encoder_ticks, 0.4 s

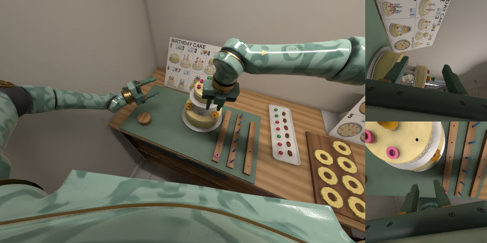R joints 99 26 -101 106 -122 94 -126, 436 -75 234, 10 1 -99, -1 -100 -1, 32. L joints 78 50 -121 80 -102 -54 120, 569 205 195, 63 -78 1, 0 1 100, 72. Torso joints 411. Base. Camera 112 8 615, 53 7 -84, 12 -99 0
3173,2340,895,3259,659,3115,614,32,2935,2613,672,2962,888,1432,3411,72,411,0,0,2048

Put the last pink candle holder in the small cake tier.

3071,2409,839,3397,552,3071,725,32,2937,2614,672,2964,888,1434,3410,72,411,0,0,2048
